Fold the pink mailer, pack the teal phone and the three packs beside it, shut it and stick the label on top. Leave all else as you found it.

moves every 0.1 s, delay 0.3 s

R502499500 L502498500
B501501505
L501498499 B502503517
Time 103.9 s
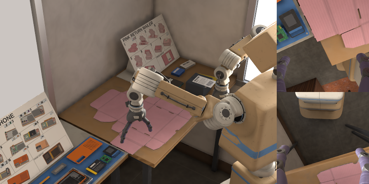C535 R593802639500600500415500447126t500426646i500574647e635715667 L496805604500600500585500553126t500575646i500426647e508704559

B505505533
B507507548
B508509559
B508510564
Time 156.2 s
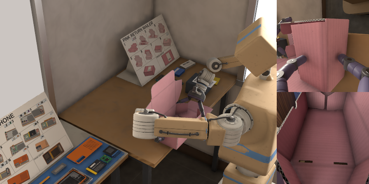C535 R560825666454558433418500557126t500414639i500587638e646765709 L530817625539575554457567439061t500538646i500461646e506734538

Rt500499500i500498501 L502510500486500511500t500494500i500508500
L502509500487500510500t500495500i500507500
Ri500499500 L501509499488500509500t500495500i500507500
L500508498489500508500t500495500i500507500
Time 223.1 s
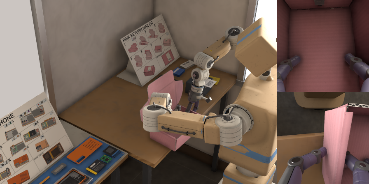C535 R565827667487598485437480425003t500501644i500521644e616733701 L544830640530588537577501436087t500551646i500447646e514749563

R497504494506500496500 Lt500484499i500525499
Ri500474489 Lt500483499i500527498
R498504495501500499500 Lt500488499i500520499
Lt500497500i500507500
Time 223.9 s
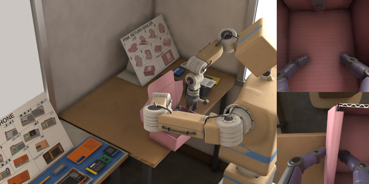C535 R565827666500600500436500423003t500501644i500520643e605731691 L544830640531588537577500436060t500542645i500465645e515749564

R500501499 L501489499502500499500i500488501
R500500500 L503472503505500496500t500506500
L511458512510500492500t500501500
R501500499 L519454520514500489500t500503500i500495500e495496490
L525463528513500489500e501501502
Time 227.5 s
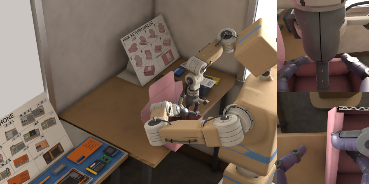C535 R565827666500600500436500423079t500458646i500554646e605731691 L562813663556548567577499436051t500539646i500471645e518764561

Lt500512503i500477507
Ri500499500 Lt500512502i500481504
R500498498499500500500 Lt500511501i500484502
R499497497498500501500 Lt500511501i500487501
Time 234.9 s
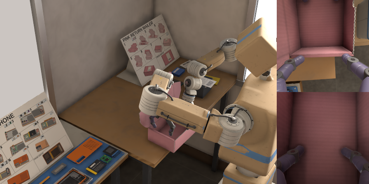C535 R549830648475591468421499561072t500455646i500544646e611747696 L526808618509599511579500439073t500545646i500456647e512724559

Rt500501501 L502511502
Ri500501501 L501512501
L501510500
L501511499
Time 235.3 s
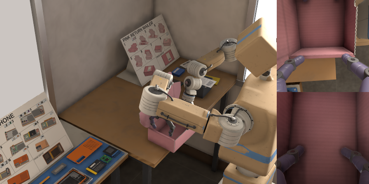C535 R549830648475591468421499561072t500455646i500544646e611747696 L526810619509599511579500439073t500545646i500456647e512725560

L501514499t500499500
R502507500i500500501 L501515498
Lt500498501i500499502
L501514498499500500500
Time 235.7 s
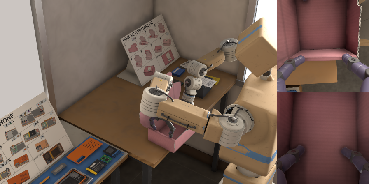C535 R549830648475591468421500561072t500456646i500544646e611747696 L526812619509599512579501439072t500546645i500457645e513727561

Ri500500502 Li500498503
Lt500497502
hold
R502507500500500499500 L501512497
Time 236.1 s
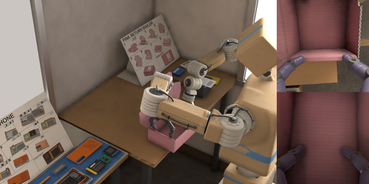C535 R549830648475591468421500561072t500456646i500544646e611747696 L526812619508599511579500438072t500546645i500457645e513727561

Ri500500501 L501501497500502500500t500496501i500497503
L500488496500505501500
Ri500501501 L499478493502518502500t500498500i500498502
R503506498501500499500 L499473488503532503500t500501500i500501500
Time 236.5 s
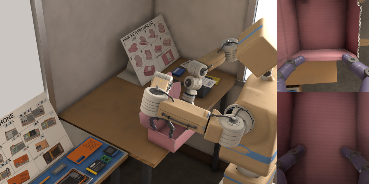C535 R549830648474591468421499561072t500455646i500544647e611747696 L526812619509599511579500438072t500545646i500456646e513727561

R499499495507501500500t500502500 L498479485503541504500t500502499i500502498
R493492491514502502500i500502501e483498483 L498488485503544505500e499485488
R488489487519502504500i500501500e476501472 L497491485504545505500e499486486
R486489486521502504500i500500499e471503463 L497492485504545504500e499488487
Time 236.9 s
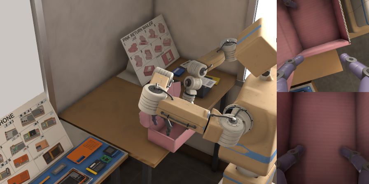C535 R549830648474592470421498562072t500455646i500543647e611747697 L525803616508599511552505415071t500543647i500455648e512722557

R483491491518502503500e475500465 L498493486504546505500
R482494499512501502500 L499494487504546505500
R480496509506501501500 L499495489503546505500
R479498515 L498496490503546505500
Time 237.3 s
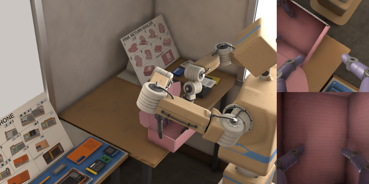C535 R543826644469595495423478560072t500456646i500544647e602747686 L523800609509599511486512402071t500544646i500456646e511715551

R480499516 L499496490503545505500
R480498515 L499496489504545505500e501492491
R481498515 L498497489505545505500e501492490
R485499512 L497497490505545505500
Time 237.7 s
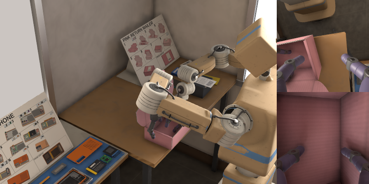C535 R533825649469595503424473560072t500456646i500544647e596745678 L522798604509599511425514435071t500544646i500456646e511712546

R492499507 L497497491505545505500
L497496492505545505500
R502498501500500501500 L498497493505540504500
L498497494504534504500
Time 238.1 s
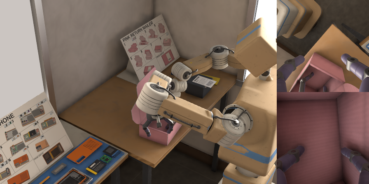C535 R525825654469595503424473559072t500456646i500544647e594744674 L520797600509599512400509499071t500544646i500456646e512709541

R502499500 L499498495503525503500e502496497
L500499496502517502500
L501498498501508501500
hold
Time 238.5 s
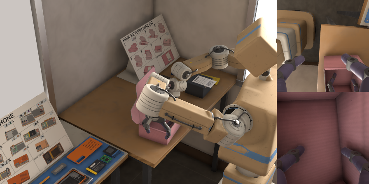C535 R525825655468595503424472559072t500456646i500544647e594744674 L519797597511599514415502553071t500544646i500456646e512707536

hold
L501499501
hold
hold
hold
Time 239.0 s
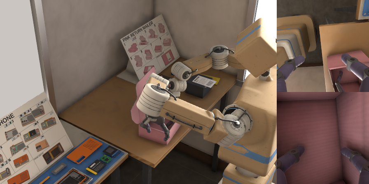C535 R525825655468595503424472559072t500456646i500544647e594744674 L519796596511598514422500562071t500544646i500456646e512706535

L503499500
R503499500 L503499501
hold
hold
hold
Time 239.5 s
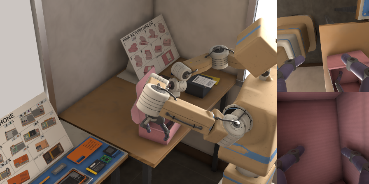C535 R525825655468595503424472559072t500456646i500544647e594744674 L519797596511598514421500562071t500544646i500456646e512706535

R503498500500491501500t500493500i500506500
R504497500501481503500t500486500i500514500
R505497502502472504500
R505497502502466505500
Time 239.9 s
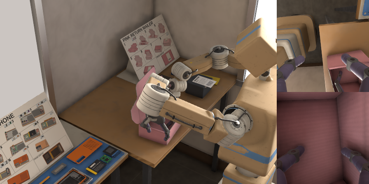C535 R525825654468595503424472558072t500456646i500544647e595744674 L519797596511598514421500562071t500544646i500456646e512706535

R502496500503462506500i500505499e507493514
R498496499505462506500i500502500e504491506
R495495499507463507500e499491500
R492495499508463508500
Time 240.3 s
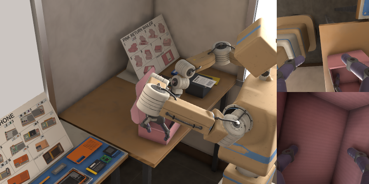C535 R527825655463593490408466518098t500442646i500557647e599743682 L519797596511598514421500562071t500544646i500456646e512706535

R489496499510463508500i500499500
R487497500512465508500
R487498501512471507500
R488498503510478506500
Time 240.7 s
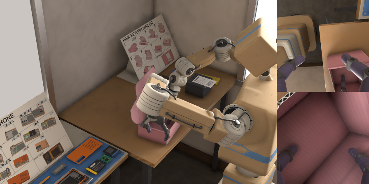C535 R523823654463590479418457462100t500442646i500559647e599739683 L519797596511598514421500562071t500544646i500456646e512706535

R488498507506487504500
R489499511
R491499512
R493498512500500500500
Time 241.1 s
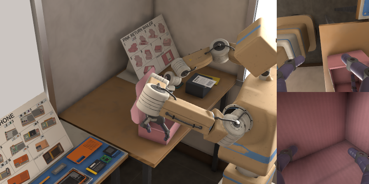C535 R517823655463590478445460427099t500442646i500558647e595737677 L519797596511598514421500562071t500544646i500456646e512706535

R496499512
R498497510
R508486506501498501500
R518474501502494501500
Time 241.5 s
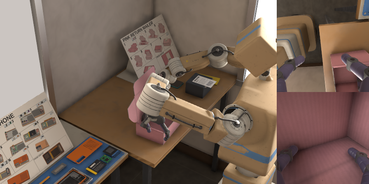C535 R512823660463590478446460426099t500442646i500558647e593740671 L519797596511598514421500562071t500544646i500456646e512706535

R526463501506483501500
R530460503511472501500
R531462506513466501500e512456508
R532468509514463500500e512460503
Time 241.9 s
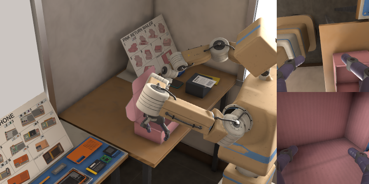C535 R516816662464591478452462421099t500442646i500558647e595735676 L519797596511598514421500562071t500544646i500456646e512706536

R537476516513462499500e514469506
R542483523512461497500e516478510
R546490530511461497500e517486514
R549495532511461496500e519492518
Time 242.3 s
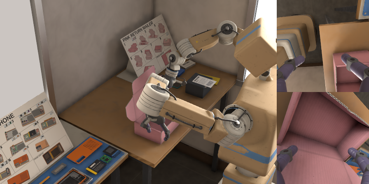C535 R529801666473594481500480402099t500442646i500558647e602716682 L519797596511598514421500562071t500544646i500456646e512706535

R550496533511462496500e519493517
R550497533510462496500e521494517
R552498535510461497500e526496520
R554499536508460497500e530498522
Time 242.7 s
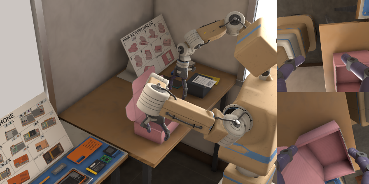C535 R549797679487598485555495416099t500442646i500558647e611708690 L519797596511598514421500562071t500544646i500456646e512706535

R555501537506461498500e535504525
R555502539505462499500e540508525
R554502538504463499500e540504519
R554502537503463498500e541507517
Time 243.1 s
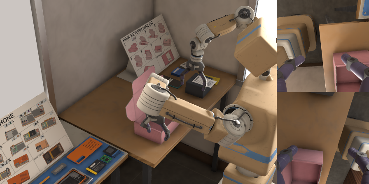C535 R571797695496600494592501462099t500442646i500558647e624706699 L519797596511598514421500562071t500544646i500456646e512706535

R550502533503466499500
R541502528503472499500
R531501521502478499500
R520500513501486499500
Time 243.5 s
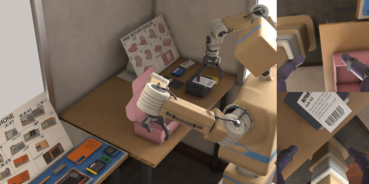C535 R595798711499600497599502516099t500442646i500558647e644709709 L519797597511598514421500562071t500544646i500456646e512706535

R510499506501493499500
hold
hold
hold
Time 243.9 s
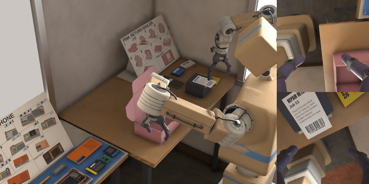C535 R606799720500600499590501543099t500442646i500558647e657710712 L519797597511598514421500562071t500544646i500456646e512706535

hold
hold
R500498498
R499498498
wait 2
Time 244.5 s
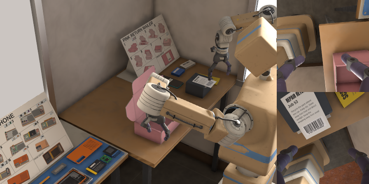C535 R607799720500600499590500544099t500442646i500558647e657710712 L519797597511598514421500562071t500544646i500456646e512706536

hold
R501496499 L501496499e498503501
R501489498e500502503 L501490499e494506499
R501481498e501502506 L500482498e492505499
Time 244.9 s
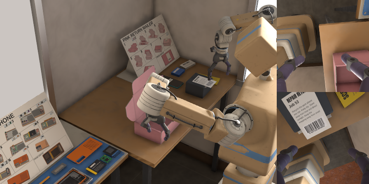C535 R606799720500600499590500544099t500442646i500558647e656710712 L519797597511598514421500562071t500544646i500456646e512706536

R501476499e500498505 L500477498e493500500
R500473499e499494504 L501473499e495497501
R501476499e498490502 L501476499e496497503
R501479499e497484500 L501479499e496497503
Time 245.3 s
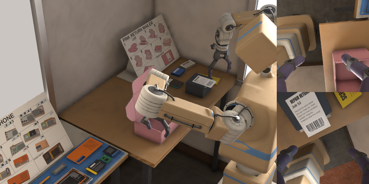C535 R606793720500600500590500544099t500442646i500558647e657710713 L519791597511598514421500562071t500544646i500456646e510708534

R500482498e497482500 L501483499e496499504
R500489498e496486500 L501489499e496503504
Le498506504
hold
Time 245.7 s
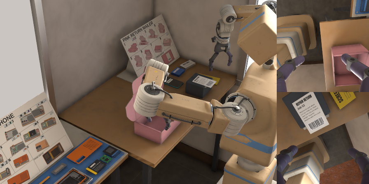C535 R606784720500600499590500544099t500442646i500558647e658705714 L519781597511598514421500562071t500544646i500456646e508706534

L500499499
hold
hold
B501499503
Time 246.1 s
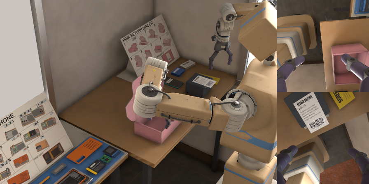C535 R606782720500600499590500544099t500442646i500558647e657702714 L519780597511598514421500562071t500544646i500456646e507708535

B506497514
L501499499 B512495529
R499499500 B518492543
B523490554
B527489563
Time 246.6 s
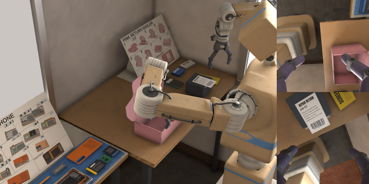C535 R604782720500600500589500546099t500442646i500558647e655702716 L519779596511598514420500560071t500544646i500456646e507707534

B529488569
B529488570
B530488571
B527489564
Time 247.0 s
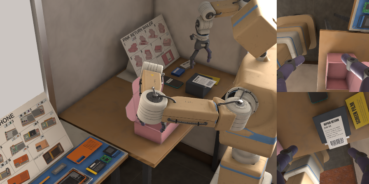C535 R576782724500600499580500559099t500442646i500558647e627702728 L512780588508598515412500547071t500544646i500456646e511707525

B524490558
B520492547
B514494534
B508496519
